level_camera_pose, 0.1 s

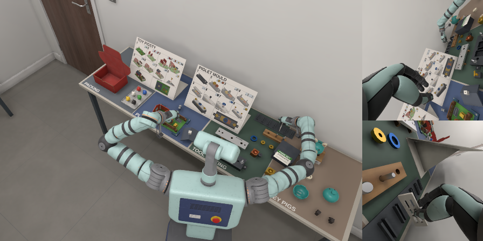R 672 1357 1017, 13 91 40, -84 -11 53, 0, tips 13 34 105, 21 44 106, 4 47 105. L -18 1087 833, 11 91 41, -82 31 -48, 14, tips 13 -26 105, 18 -52 105, 3 -52 105. Base. Camera 1420, 2 80 60, 100 -2 0
R668839504513591540416489553000t500500500i500500500m500500500 L496772458511591541418531452014t500500500i500500500m500500500 B500500500

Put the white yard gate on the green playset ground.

R666827504513591540416489553001t502519493i496489495m500494497
